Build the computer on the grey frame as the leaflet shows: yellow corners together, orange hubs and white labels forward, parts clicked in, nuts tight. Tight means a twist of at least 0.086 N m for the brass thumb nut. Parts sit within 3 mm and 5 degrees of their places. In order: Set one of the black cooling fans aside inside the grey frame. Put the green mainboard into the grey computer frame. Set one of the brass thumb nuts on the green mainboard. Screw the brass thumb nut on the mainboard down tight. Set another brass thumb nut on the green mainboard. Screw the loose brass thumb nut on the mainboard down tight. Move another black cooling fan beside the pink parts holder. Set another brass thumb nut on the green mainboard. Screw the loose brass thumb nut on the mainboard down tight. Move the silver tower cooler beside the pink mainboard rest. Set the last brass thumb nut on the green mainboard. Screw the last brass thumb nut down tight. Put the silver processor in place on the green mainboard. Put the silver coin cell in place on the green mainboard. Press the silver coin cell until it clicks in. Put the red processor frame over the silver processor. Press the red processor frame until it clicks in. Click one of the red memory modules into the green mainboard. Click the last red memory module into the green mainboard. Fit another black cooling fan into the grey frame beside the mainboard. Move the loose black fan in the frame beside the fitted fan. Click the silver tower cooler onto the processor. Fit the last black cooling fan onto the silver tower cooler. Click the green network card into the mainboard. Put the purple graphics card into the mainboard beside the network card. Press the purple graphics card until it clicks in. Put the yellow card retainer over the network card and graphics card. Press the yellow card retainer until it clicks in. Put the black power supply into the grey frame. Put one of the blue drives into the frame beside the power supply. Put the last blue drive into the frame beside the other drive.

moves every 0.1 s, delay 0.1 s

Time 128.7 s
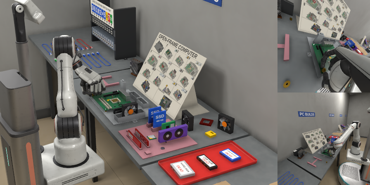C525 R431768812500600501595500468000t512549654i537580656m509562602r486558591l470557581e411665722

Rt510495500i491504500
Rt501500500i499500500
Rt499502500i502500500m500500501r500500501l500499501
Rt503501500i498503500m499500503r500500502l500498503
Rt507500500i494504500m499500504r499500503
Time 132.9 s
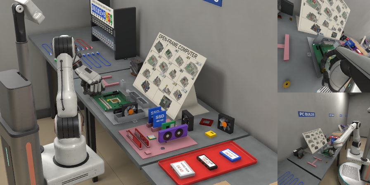C525 R431768812500600501595500468000t513554655i535576656m509563598r486558588l469558579e411665722

Rt510507496i495494495
Rt510508496i495494495
Rt511508495
Rt510509495i497492495
Rt510510495m500500501
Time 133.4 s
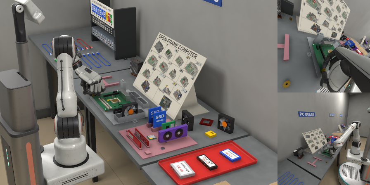C525 R431768811500600501595500468000t519550655i528580656m509563598r486558588l469558580e411665722

Rt505500500i499501500
Rt503497499i500503500
Rt501496500i499505500
Rt499497499i501503499
Rt493499500i506501500
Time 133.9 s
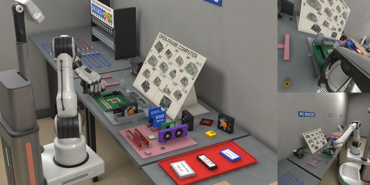C525 R431768812500600501595500468006t525546654i526584656m509563599r486558588l469558580e411665722

Rt488503500i511497500
Rt487506500i512494500
Rt492507500i506494500
Rt500508499i499492498
Rt506510498i494490497
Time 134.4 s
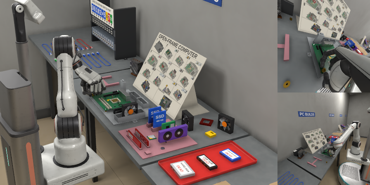C525 R431768812500600501595500468000t510552654i539579656m509563599r486558588l469558580e411665722

Rt509510497i494490496
Rt509507498i496493497
Rt509506497i496494496
Rt509506497i495494496
Rt510507496i495494495
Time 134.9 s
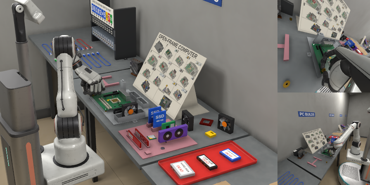C525 R431768811500600501595500468000t514554655i535576656m509563599r486558588l469558580e411665722

Rt510507495i495494495
Rt510508495i495493495
Rt510509495
Rt509510495i499492496
Ri500492496
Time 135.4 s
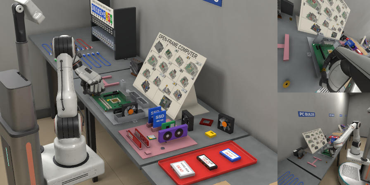C525 R431768811500600501595500468000t522550655i527579656m509563599r486558588l469558580e411665722

Rt502499499i499503500
Rt502496500i499505500
Rt500496500i500505500
Rt495498500i504502500
Rt489501500i509499500
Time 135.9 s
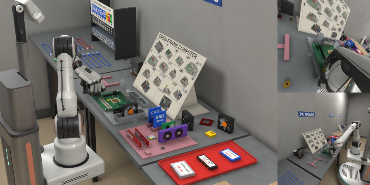C525 R431768812500600501595500468007t525546655i526585656m509563599r486558588l469558580e411665722

Rt487505500i512495500
Rt490507499i508494499
Rt497508499i502493499
Rt504509498i496491497
Rt509510497i494490496
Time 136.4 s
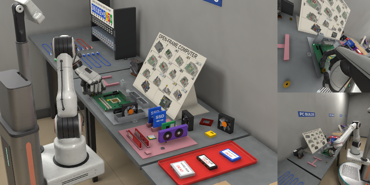C525 R431768812500600501595500468000t511554654i538577655m509563599r486558588l469558580e411665722

Rt509507498
hold
Rt509506497i496494496
Rt510506497i495494496
Rt510506496i494494495
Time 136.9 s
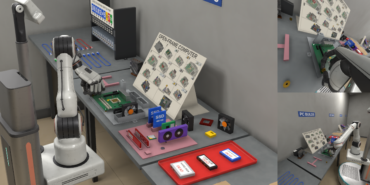C525 R431768811500600501595500468000t514554655i535576656m509563599r486558588l469558580e411665722

Rt511507495
Rt511508495i496493495
Rt510510495i498492496
Rt509511495
Rt504500499i499501500
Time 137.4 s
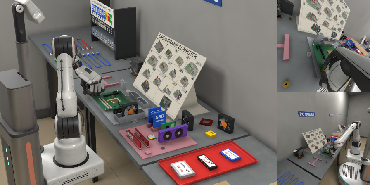C525 R431768811500600501595500468001t522549655i526580656m509563599r486558588l469558580e411665721

Rt502497500i499504500
Rt501496500i499505500
Rt498497500i502503500
Rt492500500i507500500
Rt487504500i511496500
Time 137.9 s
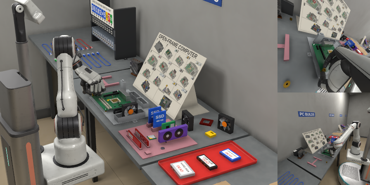C525 R431768812500600501595500468007t523545655i527585656m509563599r486558588l469558580e411665722

Rt488506499i511494499
Rt494507499i505494499
Rt502508499i499492498
Rt507510498i494490497
Rt508510497i494490496
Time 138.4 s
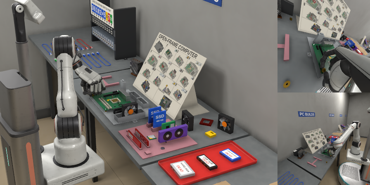C525 R431768812500600501595500468000t512554654i537575655m509563599r486558588l469558580e411665722

Rt508506498i495493497
Rt509506497i496494496
Rt509506497i495494496
Rt510507496i495494495
Rt510508496i495494495
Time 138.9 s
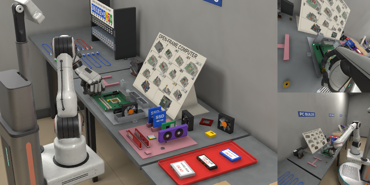C525 R431768812500600501595500468000t515552655i533577656m509563599r486558588l469558580e411665722

Rt510509495i496493495
Rt509509495i497492495
Rt509510495
hold
Rt503498499i500503500
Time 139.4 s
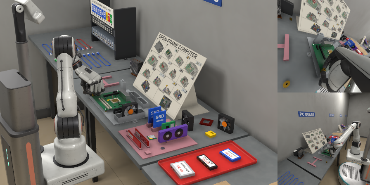C525 R431768811500600501595500468001t524549655i526580656m509563599r486558588l469558580e411665722

Rt501495499i499506500
Rt499496499i500505500
Rt494498500i505502500
Rt488503500i510497500
Rt487506500i512494500
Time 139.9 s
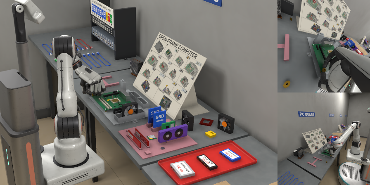C525 R431768812500600501595500468007t521545654i529585656m509563599r486558588l469558580e411665722

Rt491507500i507494500
Rt499508499i501493498
Rt506510498i496491497
Rt509510497i494490495
Rt509507498i495493497
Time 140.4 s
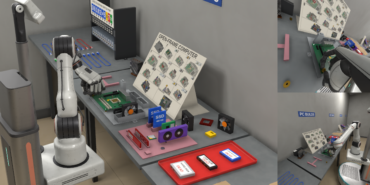C525 R431768812500600501595500468000t512555654i537575655m509563599r486558588l469558580e411665722

hold
Rt509506497i495494496
Rt510506496
Rt510507495i495494495
Rt511508495i496493495
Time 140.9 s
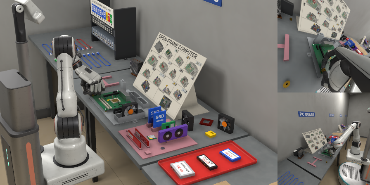C525 R431768812500600501595500468000t516552655i533577656m509563599r486558588l469558580e411665722

Rt511509495i496493495
hold
Rt508511495i499492496
Rt503499499i499502500
Rt502496499i499505500
